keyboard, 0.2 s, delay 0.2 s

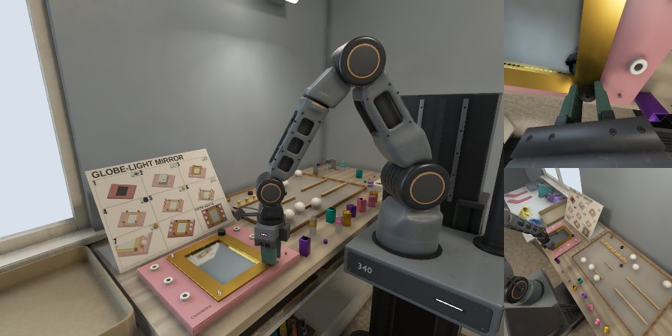R 39 403 621, 1 100 0, 41 -1 91, 23. Base. Camera 450, -1 25 97, 100 3 0

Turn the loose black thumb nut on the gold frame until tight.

> e23 x6
